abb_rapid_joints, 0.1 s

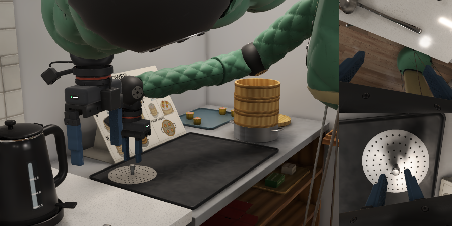R joints 51 32 -76 99 56 -87 -25, 701 -60 60, 0 0 -100, 100 -1 0, 32. L joints 40 83 -57 137 74 -82 53, 481 408 265, 0 0 -100, 0 -100 0, 110. Torso joints 945. Base. Camera 2 1055 529, 44 -86 -25, -89 -45 -1
T_ROB_R: MoveAbsJ [51.0,31.8,-76.3,99.0,56.3,-86.7,-25.3], vmax, fine, tool0;
T_ROB_R: g_MoveTo 31.8;
T_ROB_L: MoveAbsJ [39.6,83.4,-56.9,136.7,73.7,-82.1,52.8], vmax, fine, tool0;
T_ROB_L: g_MoveTo 110.0;
Set_torso [944.6];
Set_base [0.0,0.0,0.0];

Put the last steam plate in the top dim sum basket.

T_ROB_R: MoveAbsJ [50.7,31.5,-76.5,98.5,56.0,-86.4,-25.5], vmax, fine, tool0;
